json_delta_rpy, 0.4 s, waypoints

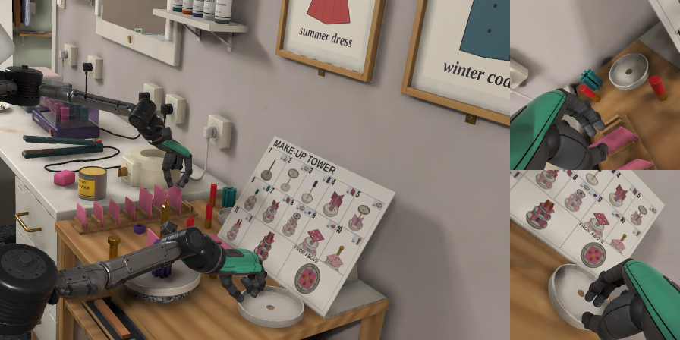R 646 -254 796, 34 7 -94, 92 20 35, 13, tips 15 33 125, 23 61 125, 7 61 126, -10 40 66, -22 39 59. L 647 273 834, 0 0 -100, -97 -22 0, 16, tips 15 -31 124, 24 -62 126, 6 -62 125, -10 -40 66, -21 -39 60. Base. Camera 171 -1254 1432, 40 86 -32, 92 -38 11

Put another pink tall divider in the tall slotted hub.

{"right": {"position": {"x": -0.6, "y": 0.0, "z": 0.0}, "rotation": {"roll": 0.2, "pitch": 0.2, "yaw": -0.1}, "grip": 0.14, "thumb": {"thumb_x": 0.1, "thumb_y": -0.2, "thumb_z": 0.0}, "index": {"index_x": 0.1, "index_y": 0.5, "index_z": 0.5}, "middle": {"middle_x": 0.0, "middle_y": 0.2, "middle_z": 0.1}, "ring": {"ring_x": 0.0, "ring_y": -0.1, "ring_z": 0.5}, "little": {"little_x": 0.0, "little_y": 0.3, "little_z": -0.3}}, "left": {"position": {"x": 0.2, "y": -0.6, "z": -18.9}, "rotation": {"roll": -0.1, "pitch": -0.1, "yaw": 0.0}, "thumb": {"thumb_x": 0.0, "thumb_y": -0.1, "thumb_z": 0.0}, "index": {"index_x": 0.0, "index_y": 0.3, "index_z": 0.0}, "middle": {"middle_x": 0.4, "middle_y": 0.3, "middle_z": 0.0}, "ring": {"ring_x": 0.0, "ring_y": -0.1, "ring_z": 0.1}, "little": {"little_x": 0.1, "little_y": -0.8, "little_z": -0.4}}, "base": {"forward": -0.3, "left": 0.2, "turn_left": 0.0}}
